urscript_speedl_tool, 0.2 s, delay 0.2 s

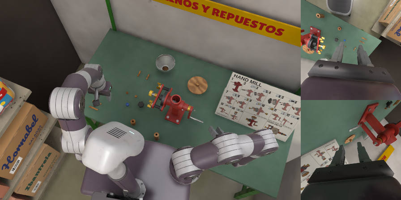R 281 1398 445, -34 49 80, -87 -49 -7, 40. L -258 1132 521, -1 100 -1, -99 0 17, 42. Base. Camera 1515, -4 91 41, 100 4 0

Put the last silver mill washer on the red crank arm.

speedl(in_tool([0.054, -0.087, -0.096, 0.89, 0.41, 0.43]), a=5) # right
rq_move(147) # right
speedl(in_tool([0.000, 0.000, 0.000, 0.00, 0.00, 0.00]), a=5) # left
rq_move(141) # left
set_base([0.000, 0.000, 0.00])
